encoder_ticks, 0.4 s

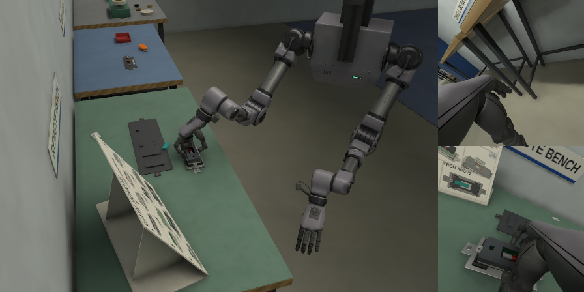R joints 34 17 91 -7 -96 53, 600 -441 825, 14 13 -98, 53 -85 -4, 33, tips 15 13 111, 24 79 113, 5 44 71, -11 41 63, -27 38 57. L joints 27 -14 65 163 55 -172, 623 27 596, 0 0 -100, -100 -1 0, 96, tips 15 12 123, 26 -105 124, 5 -106 125, -16 -106 122, -40 -102 103. Torso joints 277. Base. Camera 1644 136 1673, -75 -33 -57, -41 91 0
2433,2237,3084,1964,954,2655,33,15,13,111,24,79,113,5,44,71,-11,41,63,-27,38,57,2352,1891,2784,3904,2677,86,96,15,12,123,26,-105,124,5,-106,125,-16,-106,122,-40,-102,103,277,0,0,2048

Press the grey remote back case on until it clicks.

2452,2262,3107,2024,934,2575,34,15,13,111,24,79,113,5,44,74,-11,40,66,-27,38,60,2350,1891,2785,3904,2677,85,96,15,12,123,26,-105,124,5,-106,125,-16,-106,122,-40,-102,103,277,0,0,2048
